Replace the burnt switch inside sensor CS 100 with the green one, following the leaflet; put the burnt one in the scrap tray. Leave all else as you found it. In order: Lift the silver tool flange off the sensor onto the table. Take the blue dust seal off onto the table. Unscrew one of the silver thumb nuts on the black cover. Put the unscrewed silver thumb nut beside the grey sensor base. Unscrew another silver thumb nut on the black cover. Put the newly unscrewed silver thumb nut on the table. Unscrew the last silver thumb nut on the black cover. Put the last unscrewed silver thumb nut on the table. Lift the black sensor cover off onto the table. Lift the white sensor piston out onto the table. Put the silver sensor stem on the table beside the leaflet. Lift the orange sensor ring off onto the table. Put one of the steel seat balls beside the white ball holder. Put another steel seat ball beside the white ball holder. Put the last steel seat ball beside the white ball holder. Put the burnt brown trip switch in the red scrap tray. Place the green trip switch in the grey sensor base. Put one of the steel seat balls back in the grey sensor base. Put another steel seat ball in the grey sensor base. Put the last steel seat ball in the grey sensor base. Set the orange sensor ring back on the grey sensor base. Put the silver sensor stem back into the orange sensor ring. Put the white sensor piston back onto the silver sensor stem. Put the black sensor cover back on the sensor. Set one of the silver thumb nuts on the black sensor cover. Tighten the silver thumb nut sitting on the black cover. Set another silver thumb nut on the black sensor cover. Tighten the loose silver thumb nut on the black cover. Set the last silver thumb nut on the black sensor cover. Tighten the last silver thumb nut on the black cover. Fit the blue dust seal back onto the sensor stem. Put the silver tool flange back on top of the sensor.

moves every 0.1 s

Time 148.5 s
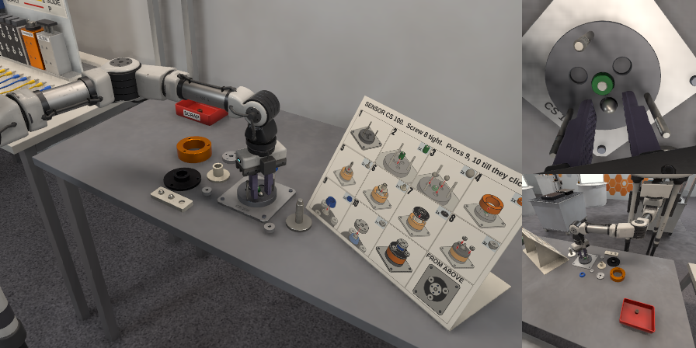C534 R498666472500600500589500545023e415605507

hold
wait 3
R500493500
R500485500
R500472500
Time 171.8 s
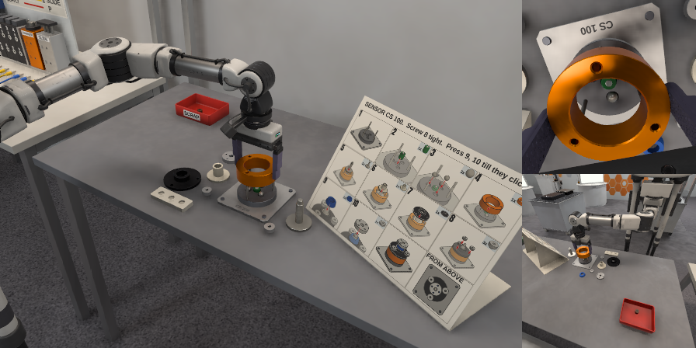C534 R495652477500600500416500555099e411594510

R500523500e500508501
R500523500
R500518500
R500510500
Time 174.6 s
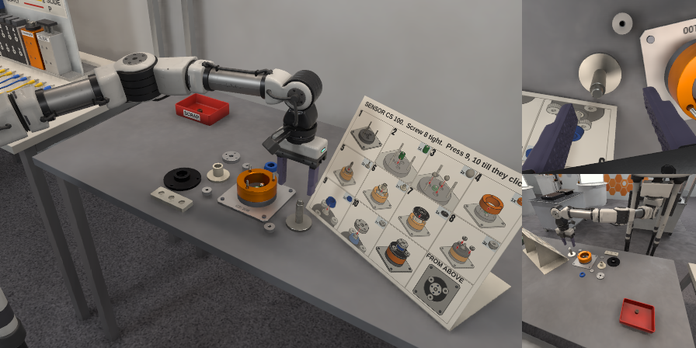C534 R518647454500600500416500555063e433593481

R506509495
hold
R500502499500500500500
hold
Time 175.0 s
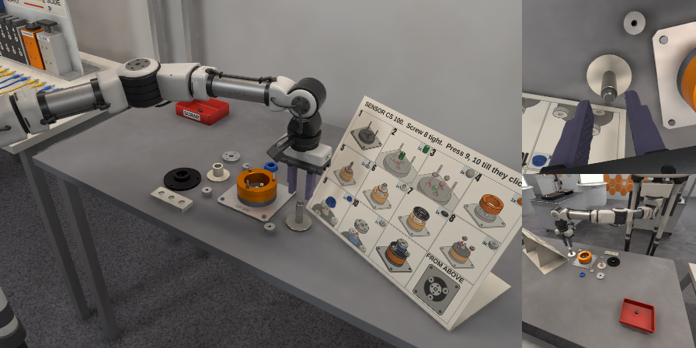C534 R520650452500600500416500555031e434595479

hold
hold
R500506501
R500513501
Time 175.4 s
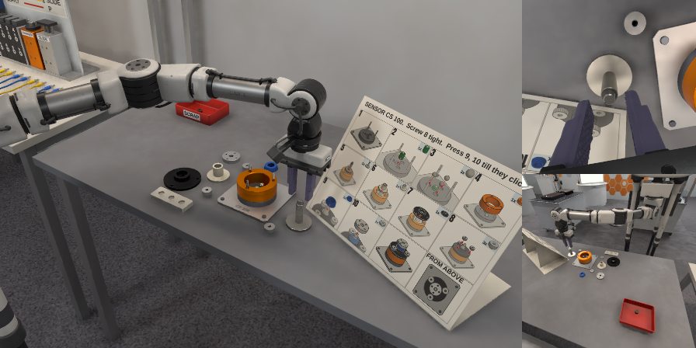C534 R520652452500600500416500554031e434595479

R500522501
R501525500
R501522500
R500514500
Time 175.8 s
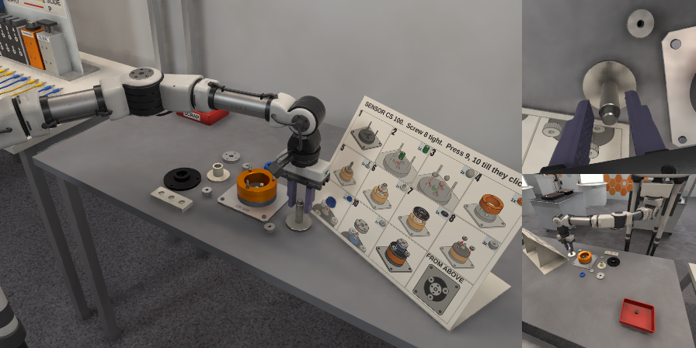C534 R520660452500600500416500554031e434600479

hold
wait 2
R500500500500500500469
hold
hold
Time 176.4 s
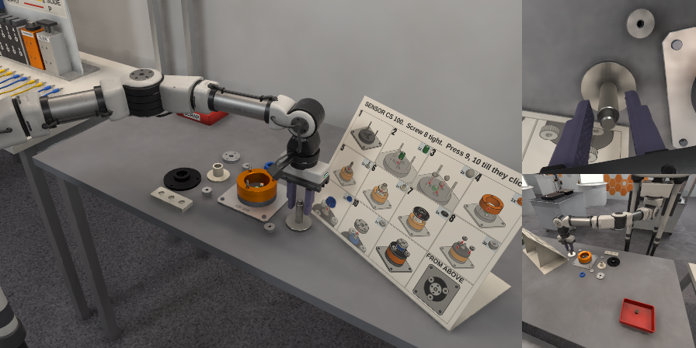C534 R520661452500600500416500554031e434601480

hold
hold
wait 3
R500493500
R500484500e498488500
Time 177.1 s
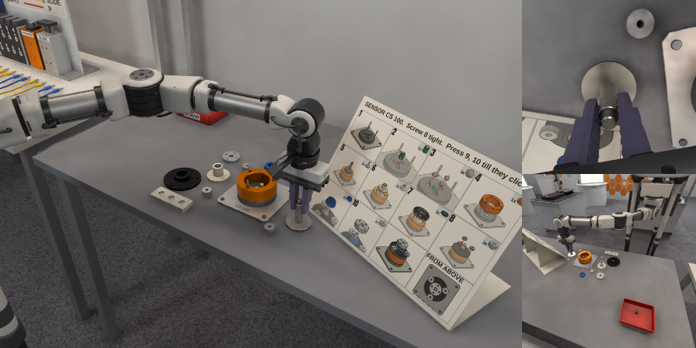C534 R520661452500600500416500554017e434601480

R495471505
R488462512
R479461522
R472464529
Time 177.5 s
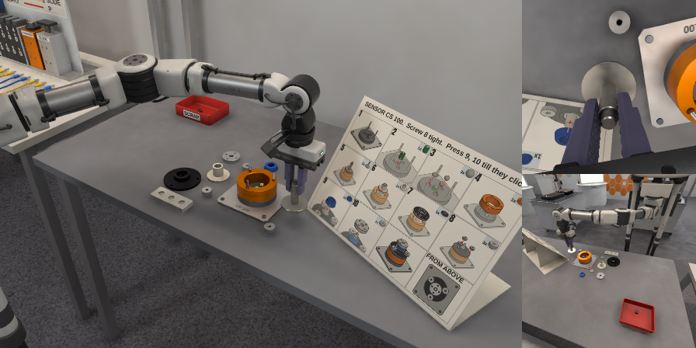C534 R517650455500600500416500554017e430593486

R466470535e470480541
R463474537e466482541
R462482539e463486540
R464491537e465494536
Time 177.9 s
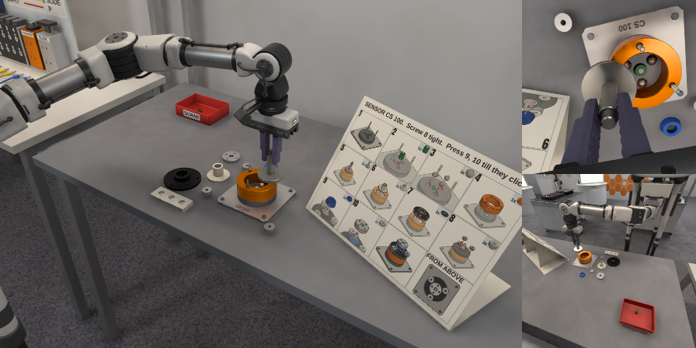C534 R502638471500600500416500554017e417587502

R476509525e476504525
R489524511e491511512
R498526501
R500516500
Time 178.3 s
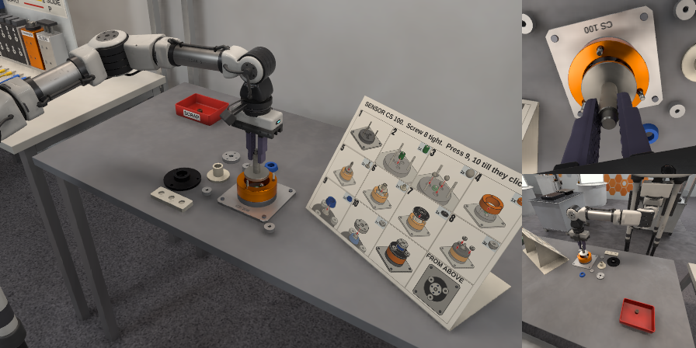C534 R495645477500600500416500554017e411590509

R500506500
hold
hold
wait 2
R500499500
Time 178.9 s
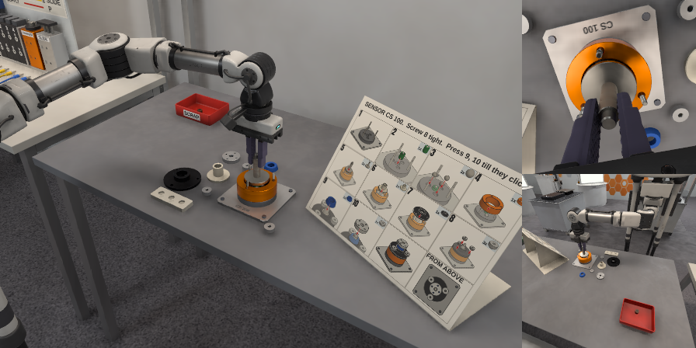C534 R495646477500600500416500554017e411591509

R500501500
R500503500
R500505500
R500505500
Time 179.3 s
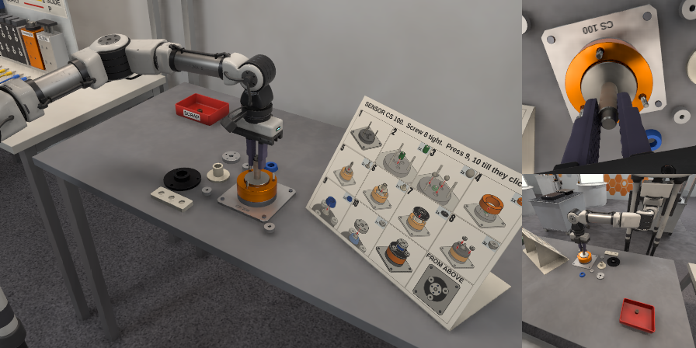C534 R495648477500600500416500554017e411591509

R500506500
R500505500
R500505500
R500505500
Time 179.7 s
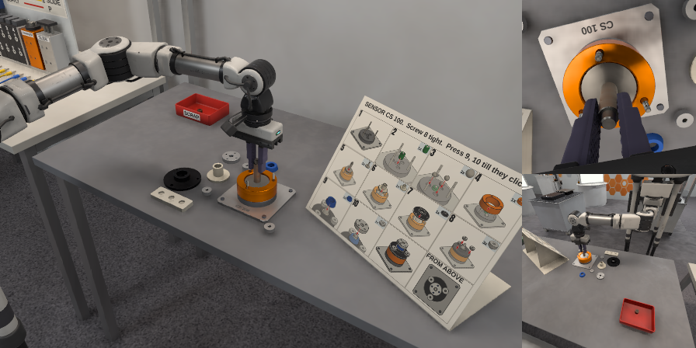C534 R495651477500600500416500554017e411593510

R500505500
R500505500
R500505500
R500504500
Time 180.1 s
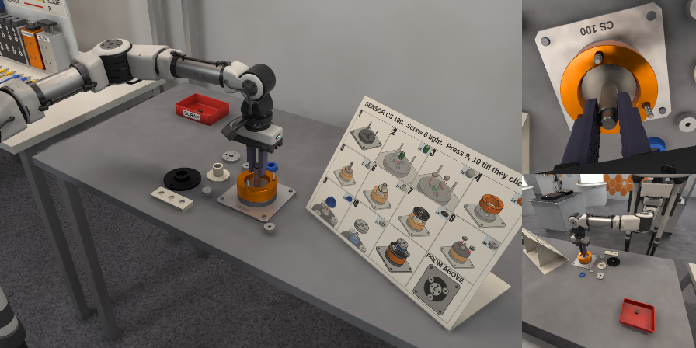C534 R495653477500600500416500554017e411594510

hold
R500501500501500500500
hold
hold
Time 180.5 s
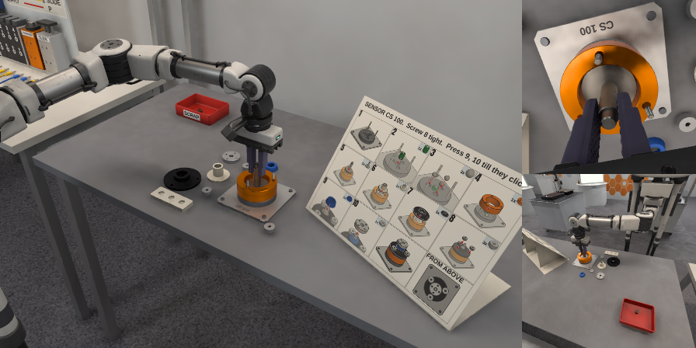C534 R495653477500600500416500554017e411594510

R500499500
hold
hold
hold
R500500500500500500514
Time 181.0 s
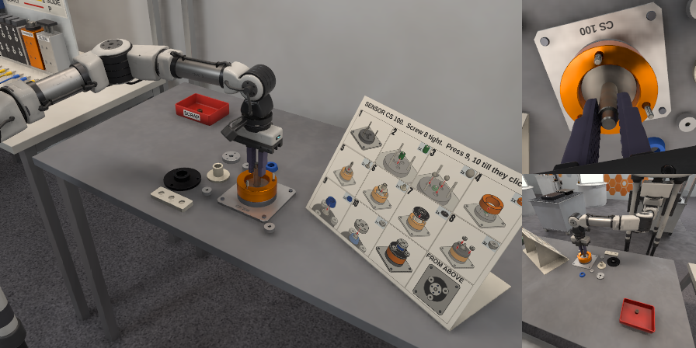C534 R495653477500600500416500554017e411594510

hold
hold
hold
hold
hold
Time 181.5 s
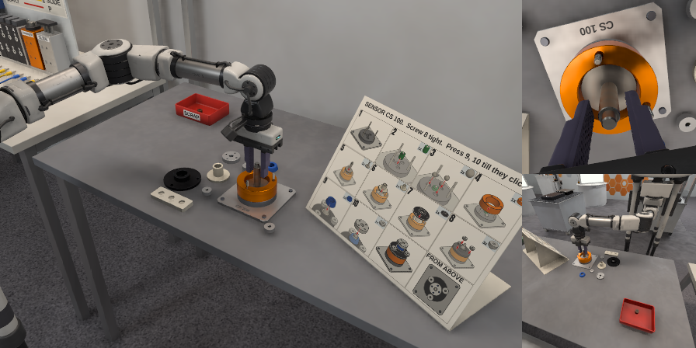C534 R495653477500600500416500554031e411594510

hold
hold
R500494500500500500508
R500486500
R499473501
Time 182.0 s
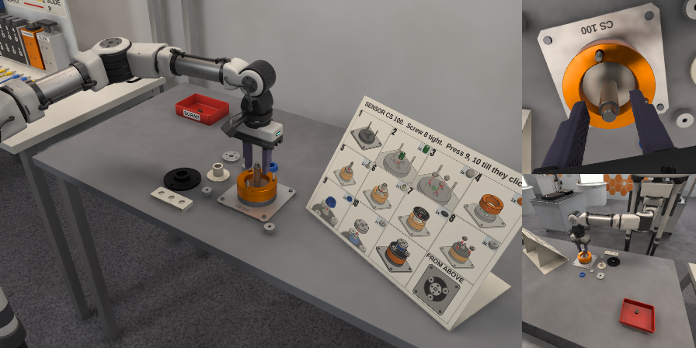C534 R495649477500600500416500554039e411593509

R495467504
R483476515e482486512
R469494527e467493524
R462509534e460501529
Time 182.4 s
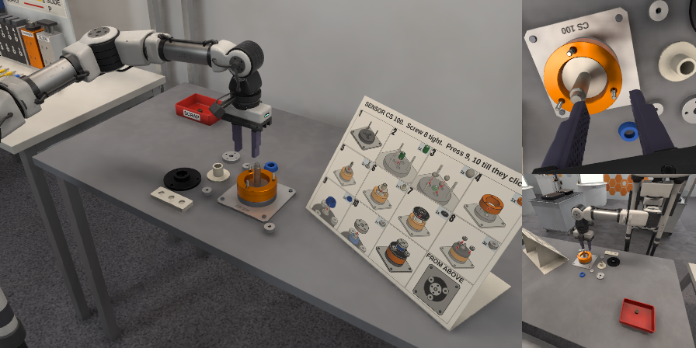C534 R487642484500600501416500554039e404588514

R462517534e458508528
R464523532e459511525
R466526530e462512521
R472528524e469513516
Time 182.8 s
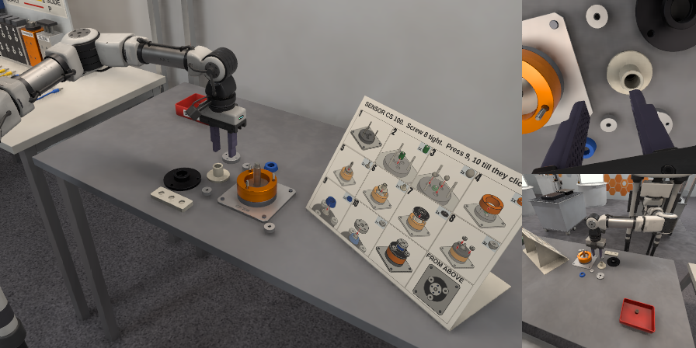C534 R473651497500600500416500554039e388592524

R480527517e478514511
R490520509e488510506
R496514503e497507502
R500506500e501503500
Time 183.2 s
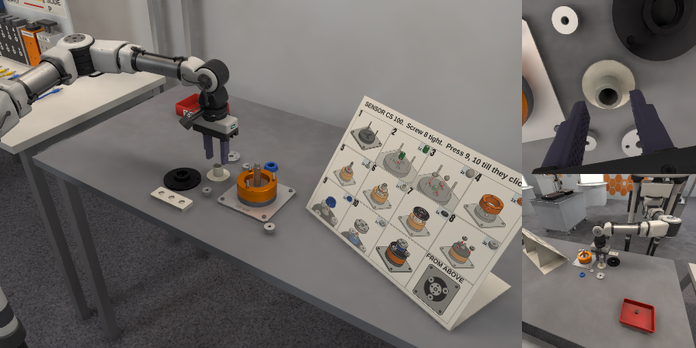C534 R469659500500600500416500554039e382597527

hold
hold
R500500500
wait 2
R500504500
R500509500
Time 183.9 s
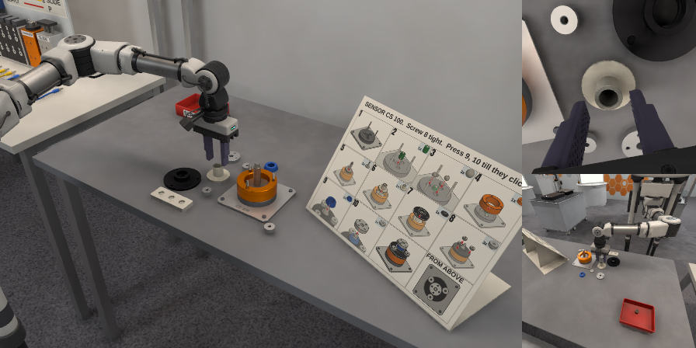C534 R469660500500600500416500554039e383597527

R500516500
R500519500
R500516500
R501509500e500501500
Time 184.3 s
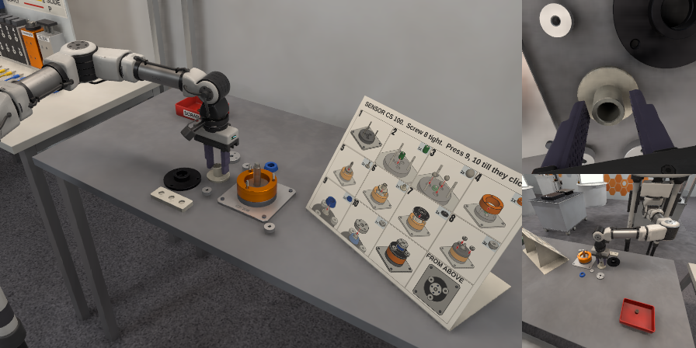C534 R469666500500600500416500554039e383601527

hold
R500501500
hold
R500500500500500500479
R500500500
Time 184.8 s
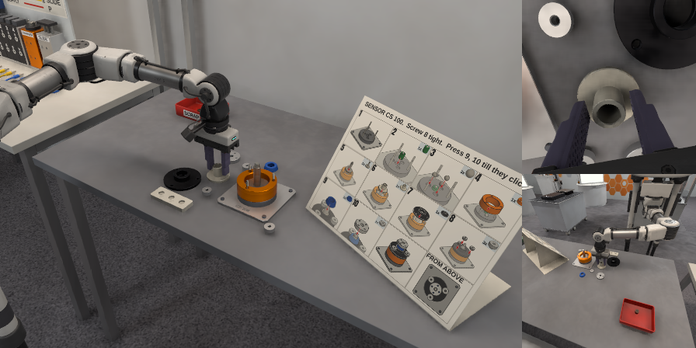C534 R469667500500600500416500554039e383600527

hold
hold
hold
hold
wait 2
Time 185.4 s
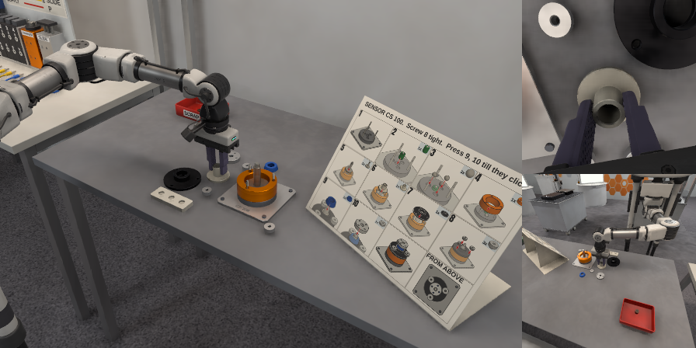C534 R469667500500600500416500554027e383600527

R500493500
R501485499
R505474495
R511466490
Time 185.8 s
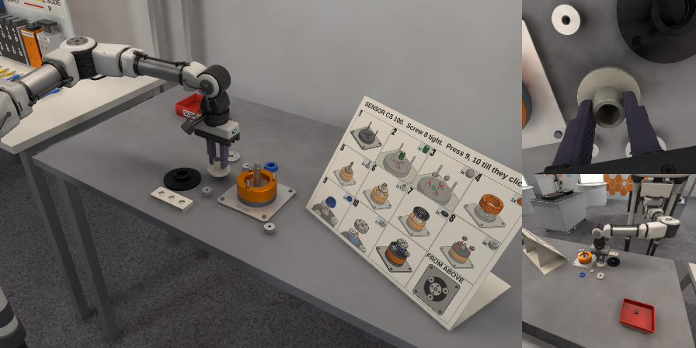C534 R470660499500600500416500554027e384598527

R519461483e521481489
R524461479e527480485
R529464475e531480481
R532468472e532485479
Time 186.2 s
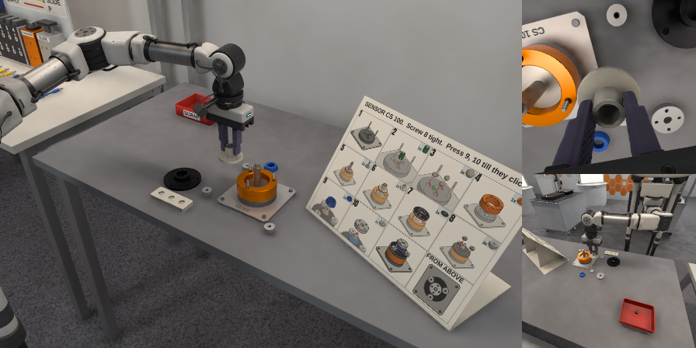C534 R480645490500600500416500554027e393591521

R534472470e536487475
R534477470e535488473
R530488474
R523499480
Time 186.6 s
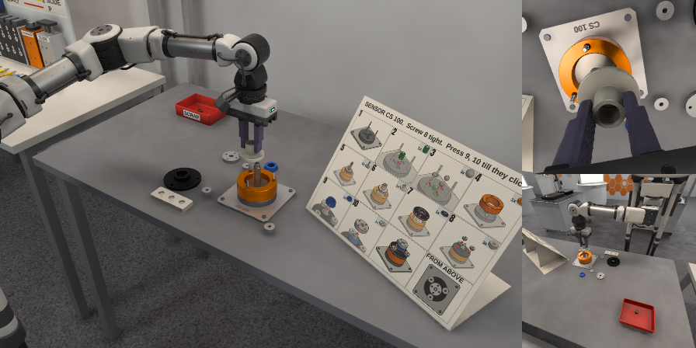C534 R493637479499600500416499554027e408586511

R513506489
R505508496
R501506500
hold
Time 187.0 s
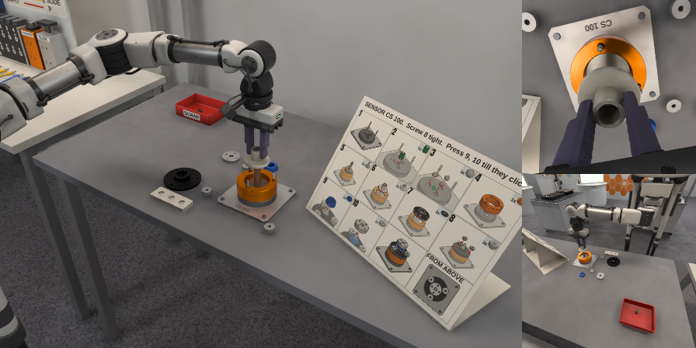C534 R495640477500600500416500554027e411588508

hold
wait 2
R500501499
R500504499
R500507499
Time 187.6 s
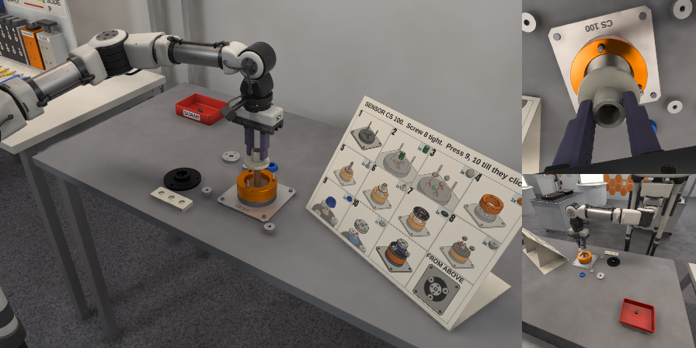C534 R495641477500600500416500554027e411589508

R500513500
R500519500
R500528501
R500532501e498515504
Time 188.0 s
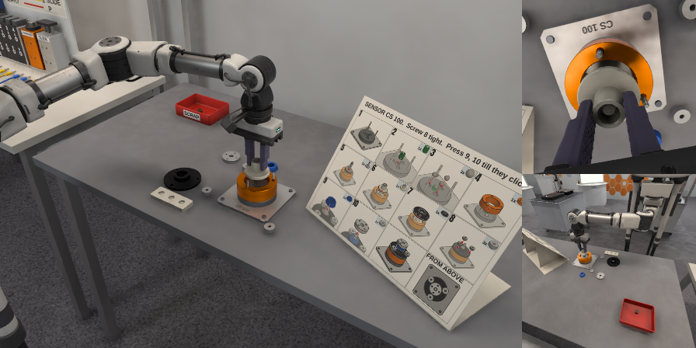C534 R495648477500600501416500554027e411593509

R500528500e498511503
R500518500e498507502
R500510500e499504501
R500505500
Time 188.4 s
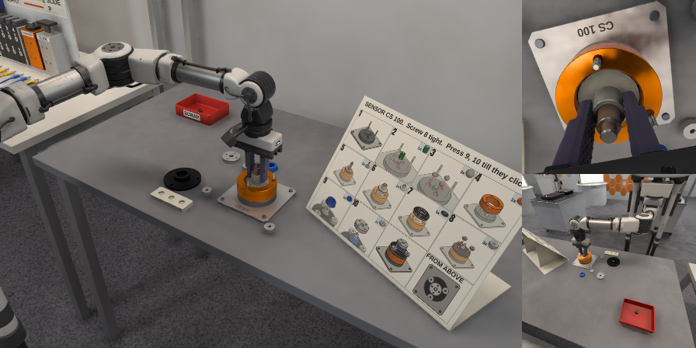C534 R495657477500600500416500554027e411596510

hold
hold
R500501500
R500501500499500500514
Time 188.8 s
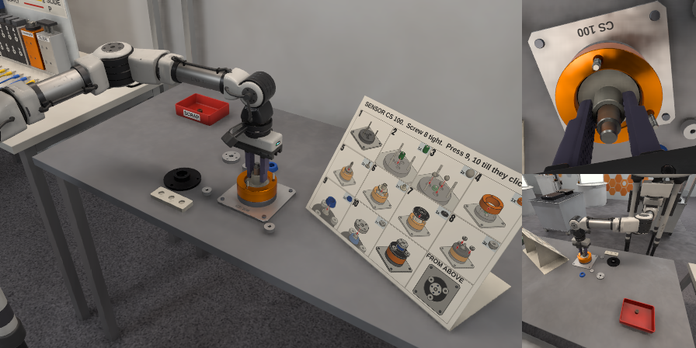C534 R495657477500600500416500554027e411596510

R500501500499500500512
hold
hold
hold
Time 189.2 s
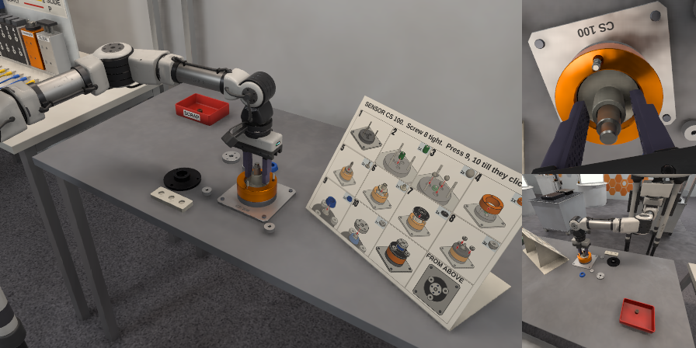C534 R495657477500600500416500554039e411597510

hold
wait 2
R500493500
R500484500500500500515
R500470500
